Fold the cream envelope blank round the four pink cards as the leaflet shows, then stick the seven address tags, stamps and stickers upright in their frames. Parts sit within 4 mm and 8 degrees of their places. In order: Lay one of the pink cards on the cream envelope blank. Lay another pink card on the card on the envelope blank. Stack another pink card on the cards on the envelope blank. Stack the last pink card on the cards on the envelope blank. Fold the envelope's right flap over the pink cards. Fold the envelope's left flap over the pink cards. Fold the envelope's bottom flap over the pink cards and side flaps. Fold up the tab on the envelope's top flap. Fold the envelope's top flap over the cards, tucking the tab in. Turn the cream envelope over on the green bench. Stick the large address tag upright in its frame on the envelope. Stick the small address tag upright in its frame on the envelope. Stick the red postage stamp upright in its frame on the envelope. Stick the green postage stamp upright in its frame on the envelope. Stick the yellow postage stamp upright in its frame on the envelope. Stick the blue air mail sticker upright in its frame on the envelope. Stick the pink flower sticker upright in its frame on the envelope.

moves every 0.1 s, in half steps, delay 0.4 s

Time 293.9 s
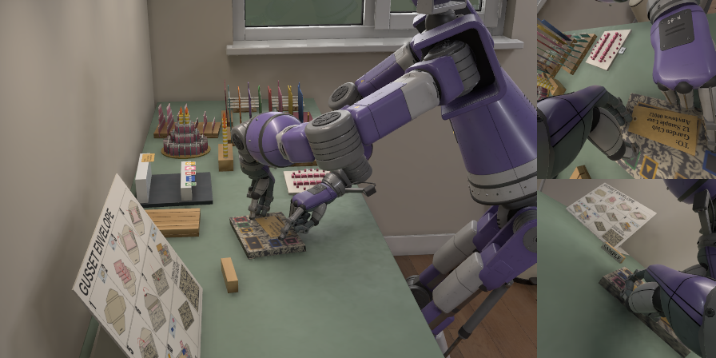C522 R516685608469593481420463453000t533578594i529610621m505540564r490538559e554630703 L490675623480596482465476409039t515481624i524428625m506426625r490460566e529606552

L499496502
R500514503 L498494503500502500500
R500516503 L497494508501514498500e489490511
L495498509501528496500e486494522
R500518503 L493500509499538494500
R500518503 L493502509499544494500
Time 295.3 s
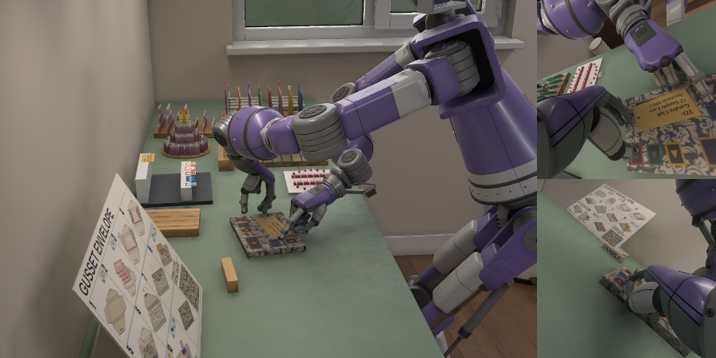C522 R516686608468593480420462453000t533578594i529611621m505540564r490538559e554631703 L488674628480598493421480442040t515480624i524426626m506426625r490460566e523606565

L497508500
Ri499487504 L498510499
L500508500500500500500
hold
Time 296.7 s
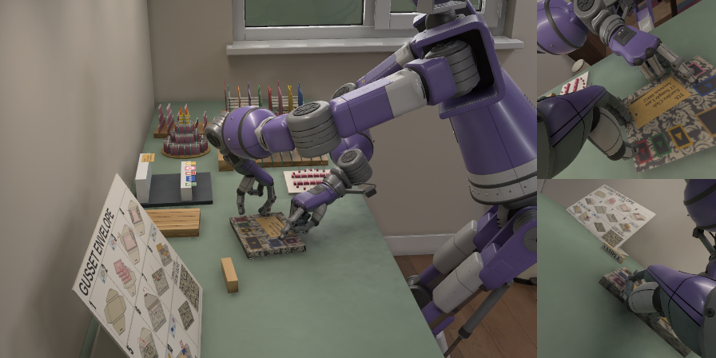C522 R516685608468593480420462453000t533578594i529611621m505540564r490538559e554631703 L487676629481598497409481462040t515480624i524426625m506426625r490460566e520607573

hold
Ri499485504
Li502498500
Ri499484504
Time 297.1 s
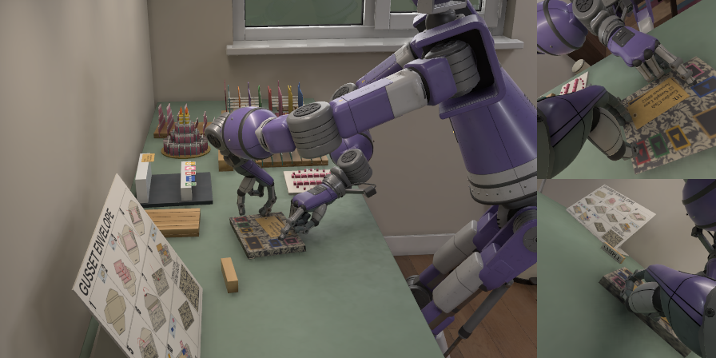C522 R516685608468593480420462453000t533578594i529611621m505540564r490538559e554631703 L488676628481598497409481462040t515480624i523426625m506426625r490460566e521607572

hold
L501504496i502498501
Ri498484505
Ri498483505 L502504494i503498501
L501504493
Ri498483505 L502504491
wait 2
Ri498484505
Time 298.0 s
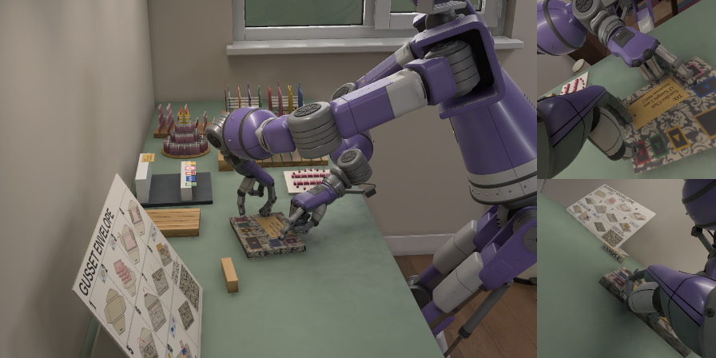C522 R516686608468593480420462453000t533578594i529610621m505540564r490538559e554631703 L488676628481598497410482461040t515480624i523427625m506426625r490460566e521607572

hold
Ri498483505 Li503497500
hold
Ri497483505
hold
L501502493i503497501
Li503496501
hold
L501502493
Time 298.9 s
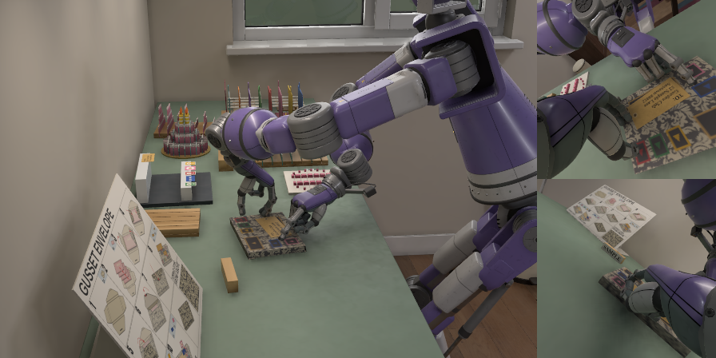C522 R516685608468593480421462452000t533578594i529610621m505540564r490538559e554631703 L488676628481598497410481461040t515480624i524426625m506426625r490460566e521607572

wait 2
L501500493
Ri497482505 Li503497500e497492498
L502500494
L502500494
hold
Li502499500
Ri496482504
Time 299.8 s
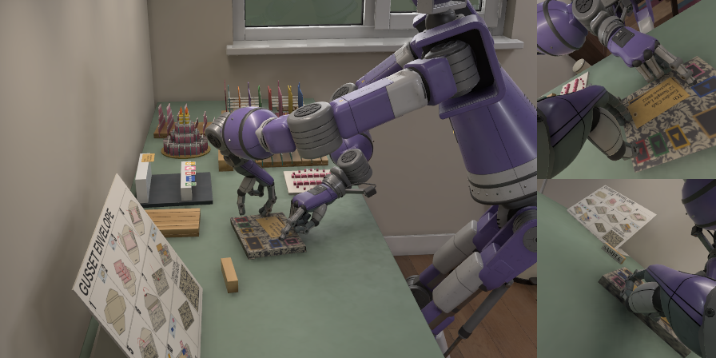C522 R516685608468593479421462452000t533578594i529610621m505540564r490538559e554631703 L488676628481598497410481461041t515480624i524425626m506426625r490460566e521606571

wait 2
Li502500500
L501498496
hold
Li500501500
L498498499i498501500
hold
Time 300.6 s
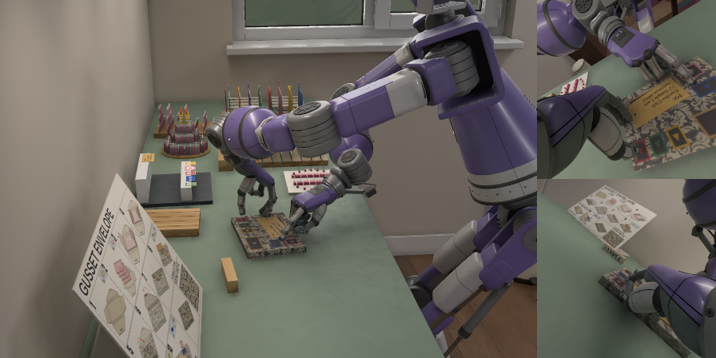C522 R516685608468593479421462452000t533578594i529610621m505540564r490538559e554631703 L488676628481598497410481461041t515480624i524424626m506426625r490460566e520606571

hold
hold
hold
hold
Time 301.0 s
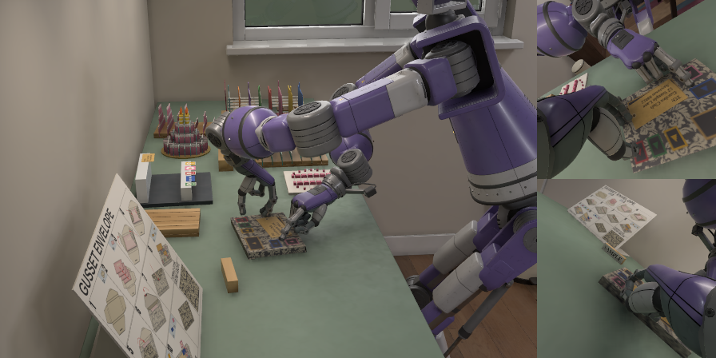C522 R516685608468593480421462452000t533578594i529610621m505540564r490538559e554631703 L488675627481598497409481462040t515480624i524425626m506426625r490460566e520606571

Ri497483505 L499502502
hold
hold
Ri497482505 L497500500
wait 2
R499520507 L499498502
R499522507 L499496504
R499524507 L505496509498502499500
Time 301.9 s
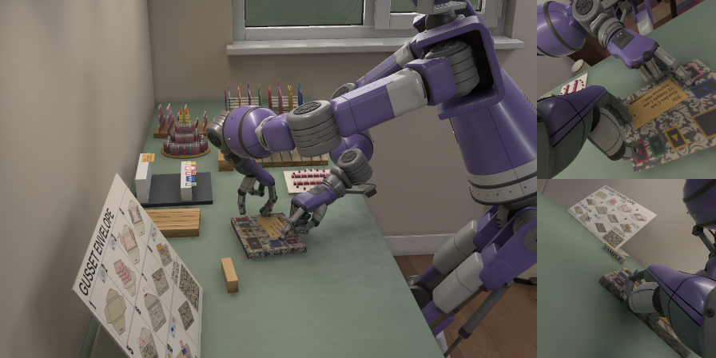C522 R516685608468593480421462452000t533578594i529610621m505540564r490538559e554631703 L488675627481598497409481462040t515480624i524425626m506426625r490460566e520606571

R499526507 L510500513496502499500
R499526507 L513504513496502499500
R498528506i497481505 L514506511496502499500
R498530506 L509506507
Ri497480505 L505508504497500498500
